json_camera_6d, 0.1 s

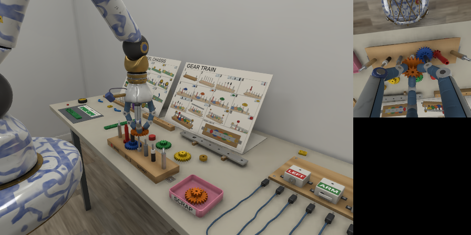R -121 30 742, -1 93 36, -9 -36 93, 23, tips 0 -19 146, 17 10 146, -18 10 147. Base. Camera 415, 1 -93 -37
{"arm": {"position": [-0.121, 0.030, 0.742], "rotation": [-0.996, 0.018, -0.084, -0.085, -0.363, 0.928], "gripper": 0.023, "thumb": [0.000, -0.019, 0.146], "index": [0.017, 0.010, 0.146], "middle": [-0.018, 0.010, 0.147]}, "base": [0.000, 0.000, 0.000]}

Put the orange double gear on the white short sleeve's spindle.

{"arm": {"position": [-0.124, 0.034, 0.740], "rotation": [-0.997, 0.014, -0.072, -0.072, -0.364, 0.929], "gripper": 0.009, "thumb": [0.000, -0.011, 0.143], "index": [0.007, 0.005, 0.141], "middle": [-0.006, 0.003, 0.141]}, "base": [0.000, 0.000, 0.000]}
